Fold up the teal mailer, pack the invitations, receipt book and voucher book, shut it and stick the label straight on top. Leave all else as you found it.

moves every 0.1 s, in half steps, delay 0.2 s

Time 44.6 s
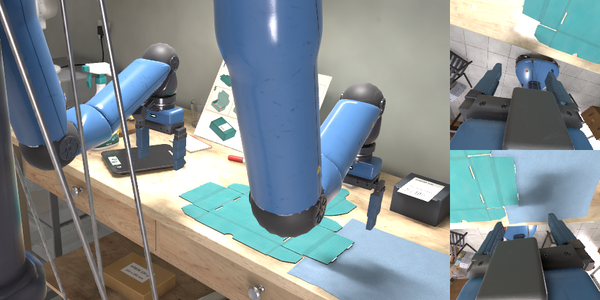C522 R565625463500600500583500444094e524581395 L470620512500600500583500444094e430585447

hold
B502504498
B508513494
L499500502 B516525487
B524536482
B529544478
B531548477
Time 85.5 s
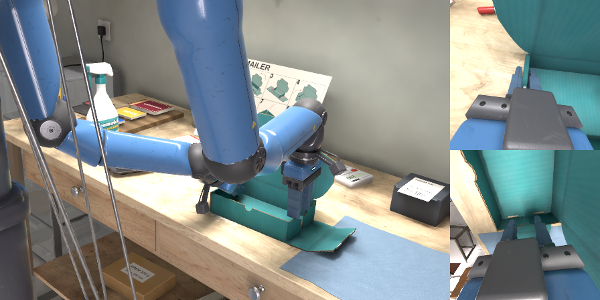C522 R550643501502600502557497582040e508580432 L516650541542561567579512439016e422586477

hold
L488536507510500498492
L485538508
L485540508
L484542510
hold
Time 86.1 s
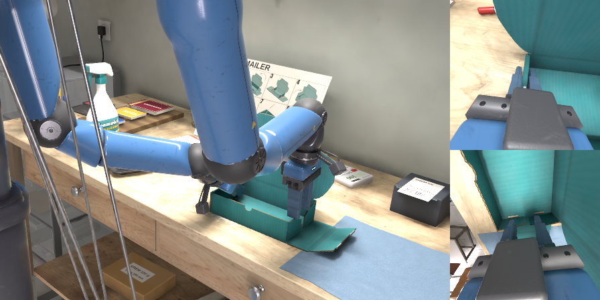C522 R550643500502600502557497582039e508580432 L516650541542561567579512439015e422586477

hold
R507504499499504502505
R513488495500512500461
R521478484508532497500
R525474470518552495500 L483542507
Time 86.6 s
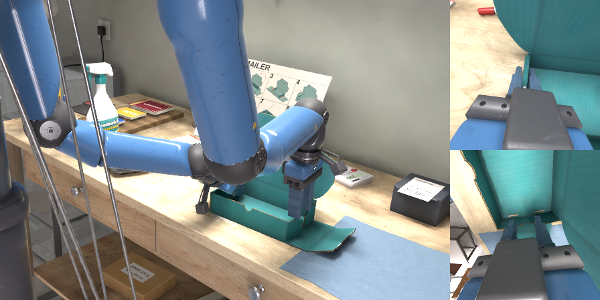C522 R551642499502600502561497579040e508580431 L516650541542561567579512439016e421587477

R530484466517562502500
R537494469513562511500
R543500476510562516500
R542504478509562518500
R542506478508562521500 L486534506506500501500
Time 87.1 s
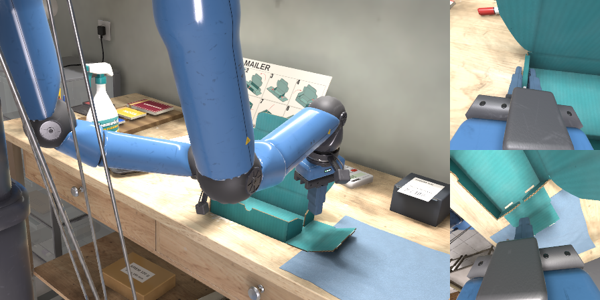C522 R559637490502599515593493535000e507584421 L516650541542561567579512439016e421586477

R543508481507560523500 L489526504504498502500
R545512484507560523500 L494518504502498505500
R545516484506560525500 L496512500498498508500
R545522484505558527500 L497510501
R544530488504556529500
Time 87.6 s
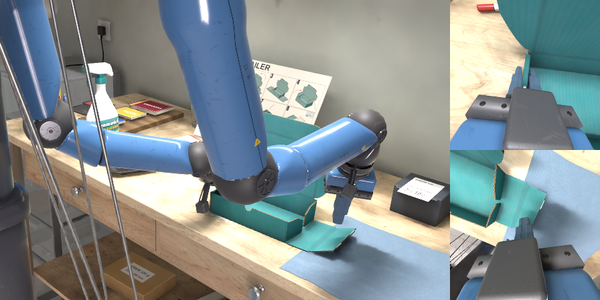C522 R571639484492597523597514478000e513582420 L516650540541564565579511439015e421587477

R537548491502550528500
R530560497502540523500
R516542499502522514500
R506514501 L499510502505500504500
hold
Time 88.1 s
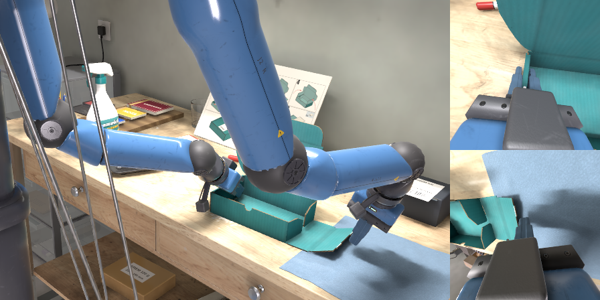C522 R579650482481593532575535443000e524578422 L516650540541565565579511439015e421586477

hold
hold
R502504501500500500500
R499508502
R493516505
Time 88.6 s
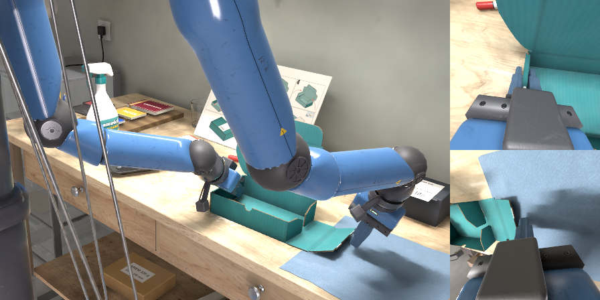C522 R579650482481593532575534443000e524578422 L516650540540565565579512439015e421586477

R488512512501500503500
R480496519503500504500
R474484523505500507520
R469478523509500513500
R466480526510500516540
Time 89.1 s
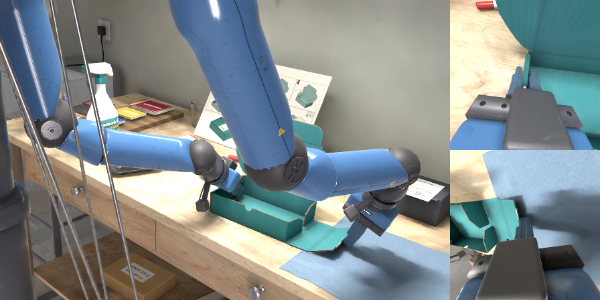C522 R575650485479592534574538444000e523579423 L516650540540565564579512439015e421586477

R470480526513500515500
R474482523511500514529
R476486522509500513500
R472488526512500512500
R467492531514504511500
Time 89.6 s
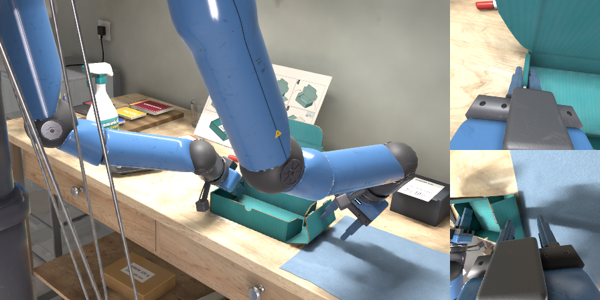C522 R567644491467584543568552448049e522579423 L516650540540565564579512439015e421586477

R464494538515508505500
R460494545514510498500
R462498546510510489500
R469506541505512480500
R477508533503512475496
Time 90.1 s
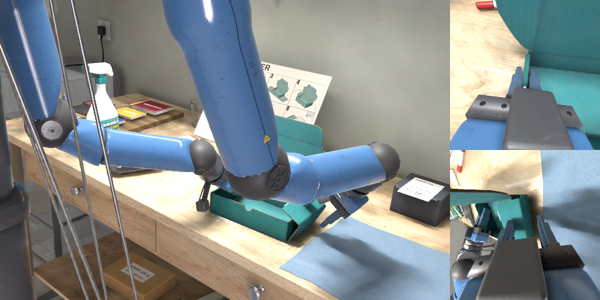C522 R557642501469578554564559451050e514582420 L516650540540565564579512439015e421586477

R483508532502512472500
R490512526499512469487
R501520516496510462500
R508522511493508459500
R507524512493506459500 L502510501505500503500
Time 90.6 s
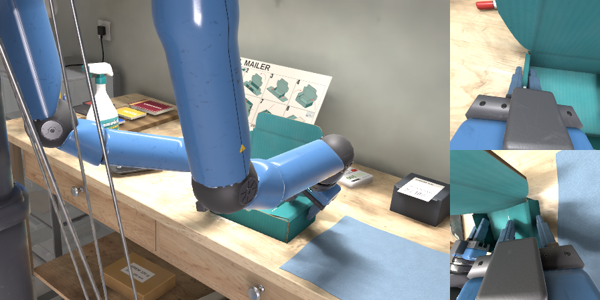C522 R553644507498583556573540444039e502585415 L516650540540565565579512440015e421586477

R509526513493504459492
R509524513489504457500
R508522511486502456491
R513520504483498456500
R512518503487498467490
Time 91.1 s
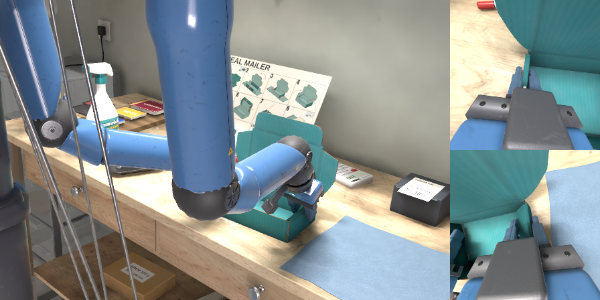C522 R556648509534581547579502439026e497586413 L516650541539565565579512440015e422586477

R508512502494500484490
R506512501500500496490
R509512500500502500490
R512512499498502499490
R512510497
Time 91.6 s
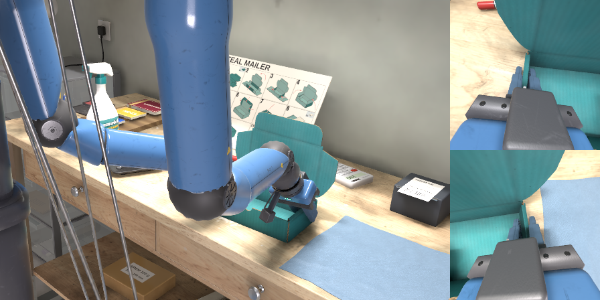C522 R557649508545578544579488440019e496586413 L516650541539565565579512440015e422586477

hold
R510508498
hold
hold
hold
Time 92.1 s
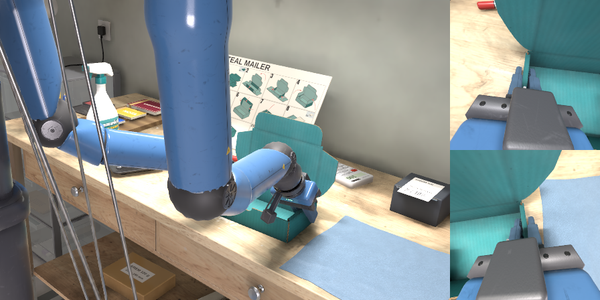C522 R558649508544578544580488441015e496586413 L516650541539565565579512440015e422586477

hold
hold
hold
hold
R509508500500502496500
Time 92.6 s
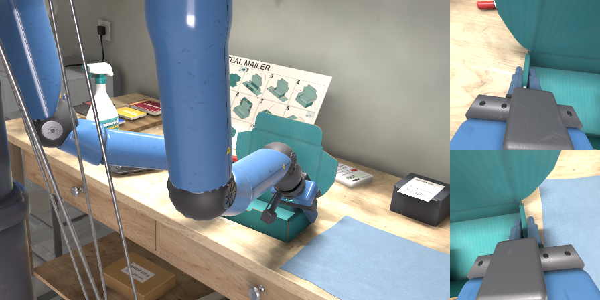C522 R558649508544578544579488440015e496586413 L516650541539565565579512440015e422586477

R510510498508500488500
R510512498518498480500
R511516496522498477500 L500512500506502501500
R511520496518500480500 L499514502510502498500
R512524493512500484500 L496518503515502496500
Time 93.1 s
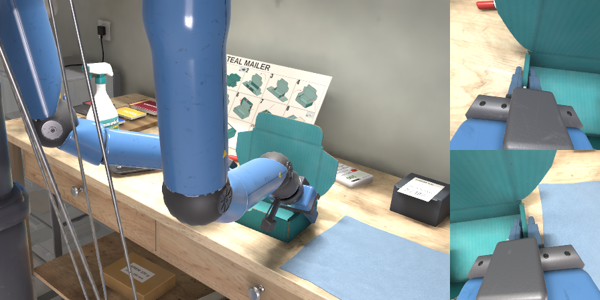C522 R558649508550567554580488441016e494587409 L516650540540565565579512440015e422586477

R511528492511500487510 L494524504519502493510
R511532490507500490508 L491528505516502494509
R511534487503502493500 L489530504
hold
hold
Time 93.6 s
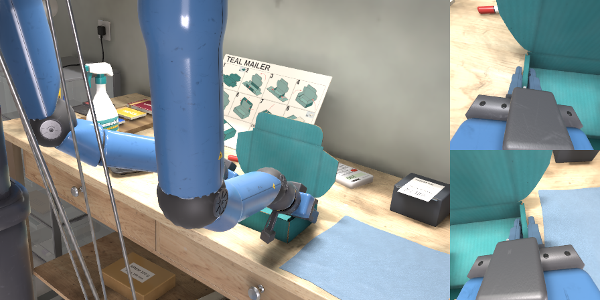C522 R559650508554560559579487440024e494587408 L516650541542561567579511440021e422586477

L488530506
R513528486506502492500
hold
hold
hold
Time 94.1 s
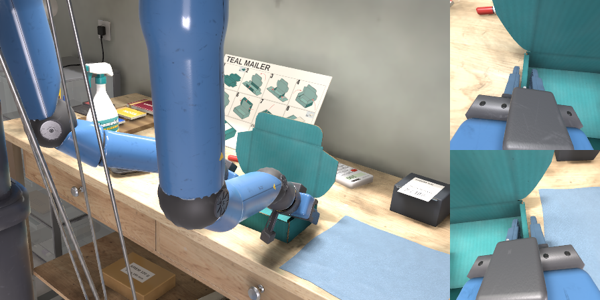C522 R559650508553561559580487441024e494587408 L516650541542561567578513439024e422586477

hold
R513528486
hold
hold
R512508488493506505508 L490508506496494505508
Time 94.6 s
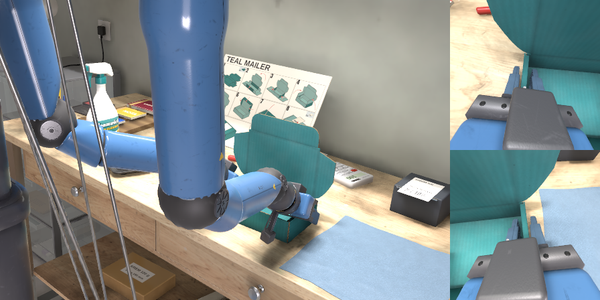C522 R558650508553561559580487441024e494587408 L516650541542561567578513439024e422586477

R511488490482508518500 L492488503481492513500
R511460501478508523500 L504458506473492514500
R502438505473504534500 L506436501459496516500
R495426502468504543512 L499426497450496520468
R476414508478502532500 L470428512465498517500
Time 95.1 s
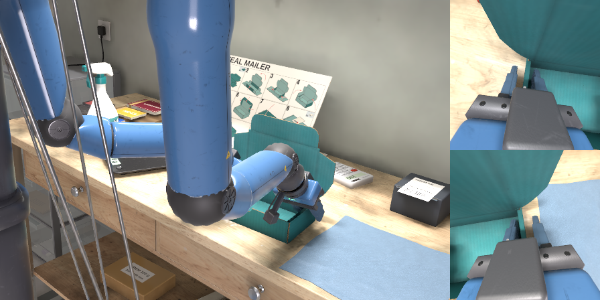C522 R560644508541581542579492439032e497587413 L516643541530581551580509440032e425586480

R453404520493500514500 L437436534488500512500
R440400529504498506500 L427444556502500510500
R436398531507498503500 L437442576504500511500
R439400535508500506500 L456444592504500511500
R443402541510500507500 L474448601505498509500
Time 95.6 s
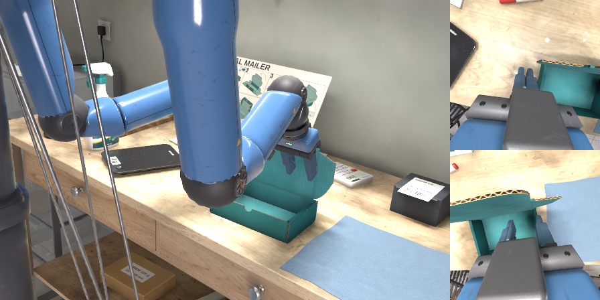C522 R548617513527589537580501439044e499585421 L502626552518590540579510440000e426585484

R449404555514500511500 L487454605505498509500
R456408568520500514500 L491456607503498508500
R467424588524500518500 L493454607503500508500
R478444607529500523500 L492454605502500510500
R488468618530500525500 L492454605503498512500
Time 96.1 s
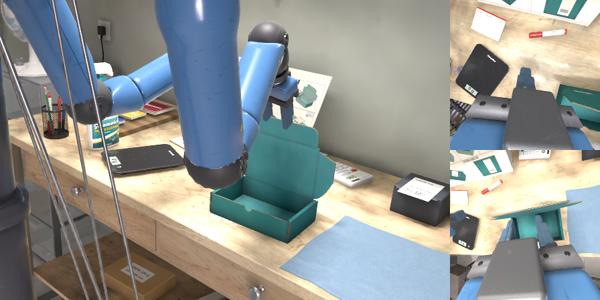C522 R535593530517585550578519441044e501581434 L497612581511590542578518441000e437579501

R497486623530502525500 L494454606503498512500
R504500626531502528500 L498454606502498514500
R508508626532502531500 L501454605502498514500
R509512620532504535500 L501454600502498514500
R508514613535504539500 L501454596500498513500
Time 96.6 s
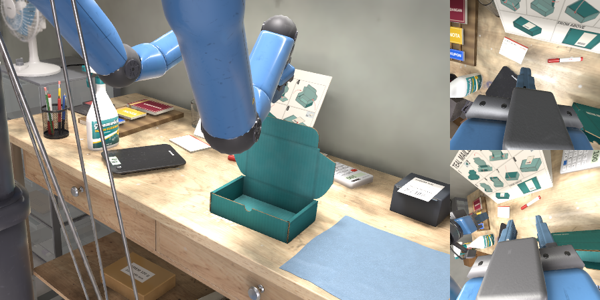C522 R533589563498570572568554450044e508571450 L496600610499590544576529442000e448562523

R508512579526504530500 L501466567500500509500
R509506533511502514500 L500484529
hold
hold
hold
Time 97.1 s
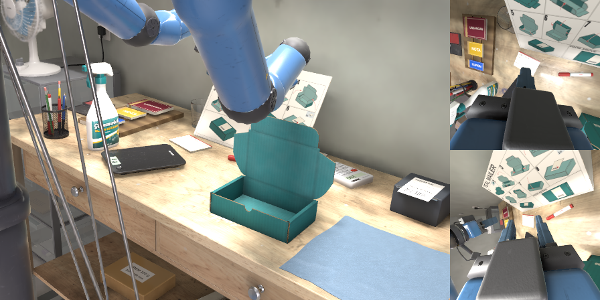C522 R535591581486555582553574459044e513564458 L496593625492590543574534443000e454547534

hold
hold
R502504501 L502504501
R500504500
hold
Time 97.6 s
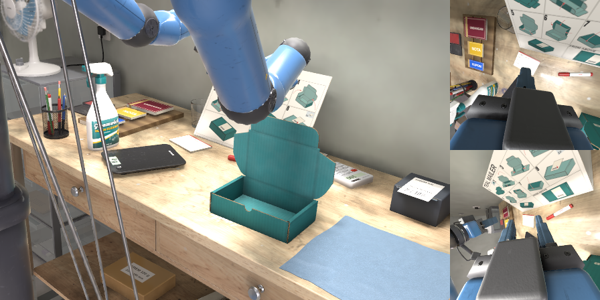C522 R535591580487555583553574459044e513564458 L496593625493590544575534443000e454547534

hold
hold
L500500500 B500501500
B501505500
B503512500
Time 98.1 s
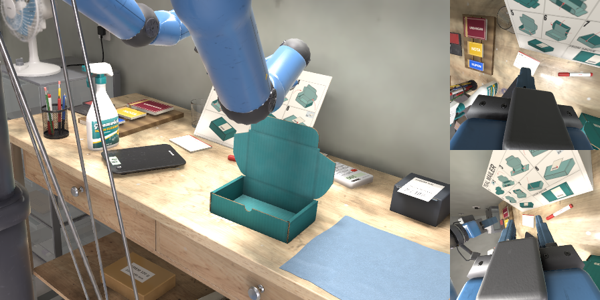C522 R535591580487555583553574459044e513564458 L496593624493590544575534443000e454547534

B505521500
B506530500
B508538500
B509544500
B510550500
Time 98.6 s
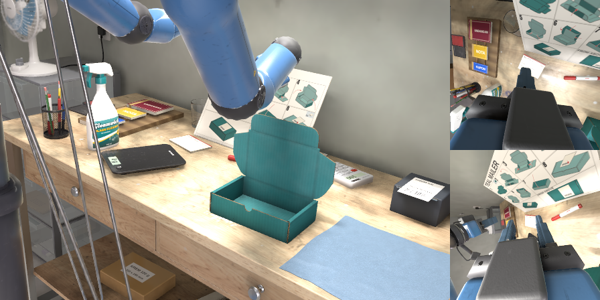C522 R528591590487555583553574460044e505564468 L489593635492590544574534443000e446547545

B511555500
B513559500
B514562500
B514566500
B514568500
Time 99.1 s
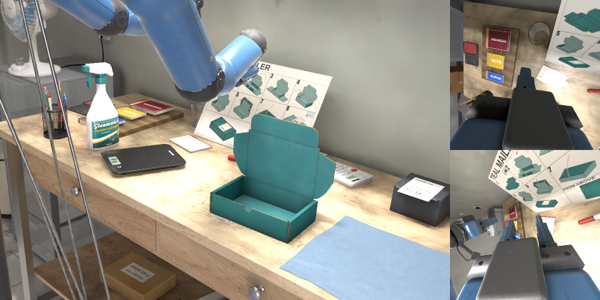C522 R509591616487555583553574460044e487564494 L470593660493590544575534443000e427547570

B514568501
B514567501
B513566500
B513563499
B513559500
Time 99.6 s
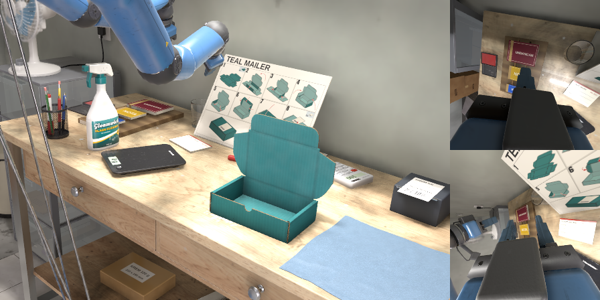C522 R485591647487555583553574459044e464564524 L446594691493590544575534443000e404547601

B512555500
B510550500
B509544500
B508537501
B506529500
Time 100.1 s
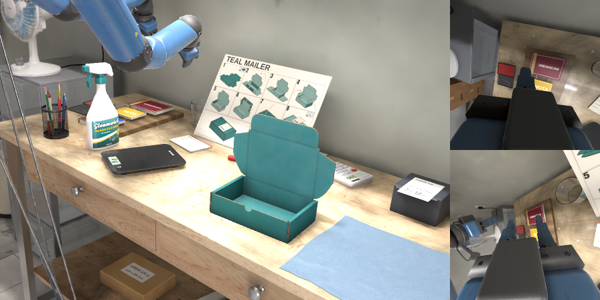C522 R467592671487555582553574459044e446564548 L429594715493590543575534443000e387547625

B504521500
B503513500
hold
hold
hold
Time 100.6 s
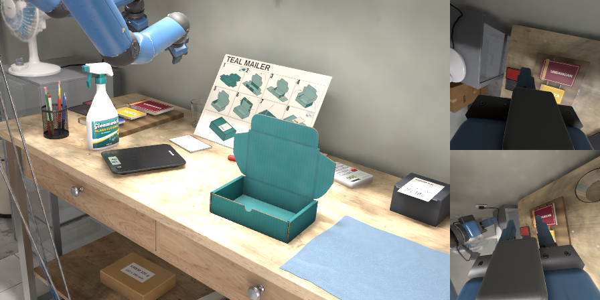C522 R461591680487555582553574459044e440564557 L422594724493590543575534443000e380547633

hold
hold
hold
hold
R500506500e500506500 L500506500e500506500
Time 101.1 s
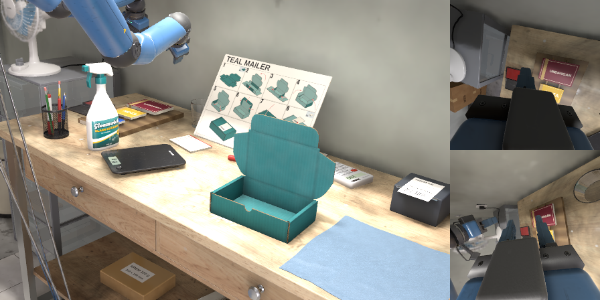C522 R462591679487555583553574459044e440564556 L423593723493590544575534443000e380547633

R501516498e500518500 L501516498e500518500
R501528498e500530500 L501528498e500530500
R501540498e500538500 L501538498e500538500
R500550500e500542500 L500548500e500542500
R499550502e500542500 L500552500e500542500
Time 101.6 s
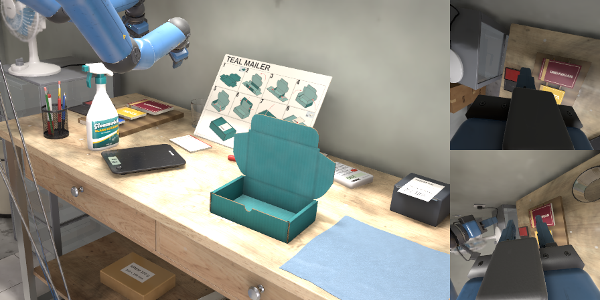C522 R462598679487555583553574459044e440570556 L423599723493590544575534443000e380552633

R500544500e500542500 L500546500e500542500
R500538500e500542500 L500538500e500542500
R499538497e500542500 L500538500e500542500
R499540497e500542500 L500538500e500540500
R500542500e500540500 L498540499e500542500
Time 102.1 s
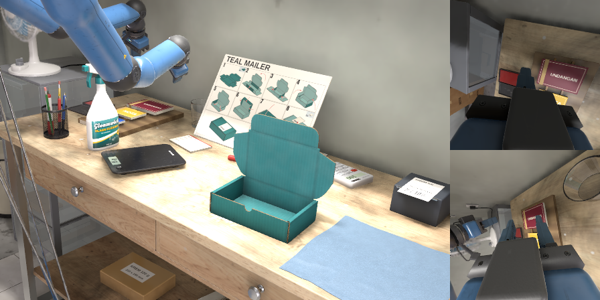C522 R462610679487555583553574459044e440581556 L423612723493590544575534443000e380564633

R500540500e500540500 L500540500e500542500
R500538500e500540500 L500540500e500542500
R500540500e500542500 L500540500e500542500
R500540500e500542500 L499540497e500542500
R498540499e500542500 L500540500e500542500
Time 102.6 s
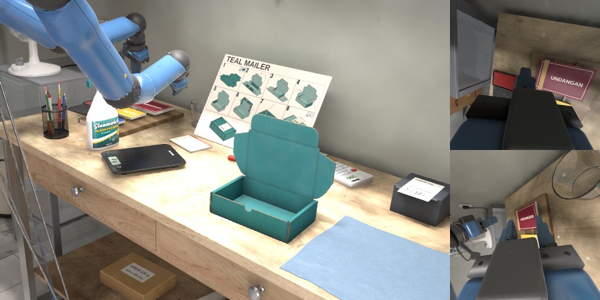C522 R462622679487555583553574459044e440593557 L423624723493590544575534443000e380576633

R498542499e500542500 L500540500e500542500
R500538500e500542500 L500536500e500542500
R500526500e500542500 L500528500e500540500
R501514498e500526500 L500516500e500526500
L499504497
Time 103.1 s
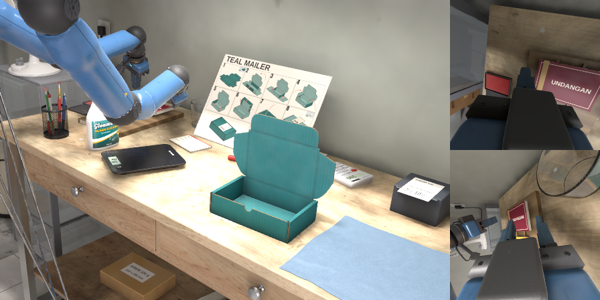C522 R462632679487555583553574459044e440604557 L423634723493590544575534443000e380587633

hold
R498500499
hold
hold
L501530507
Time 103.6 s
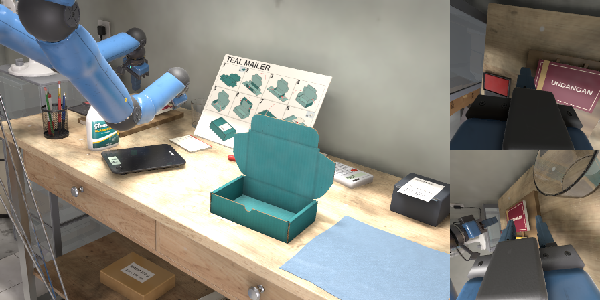C522 R461632679487555583553574459044e440605557 L423635723493590544575534443000e380588633

L502556510499500502500
L502552505
L505534498
L515518483
L525506467
